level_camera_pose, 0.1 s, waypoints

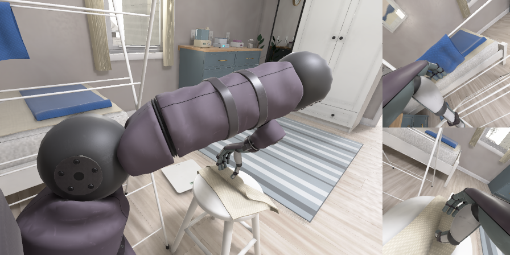R 180 515 656, -17 98 -13, -61 0 79, 49, tips 15 10 140, 21 74 141, 4 74 140, -13 75 136, -28 77 121. L -514 17 516, 0 100 0, 67 0 -75, 114, tips 15 24 137, 21 -109 141, 4 -109 140, -13 -110 136, -28 -111 118. Camera 1024, 3 44 90, 100 -6 0
R545629414483598487439500579049t500500500i500500500m500500500r500500500l500500500 L372504379500600500567500425114t500500500i500500500m500500500r500500500l500500500

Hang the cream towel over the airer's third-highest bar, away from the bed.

R548633415483598487438500579049t500499500r500499500 L371504379
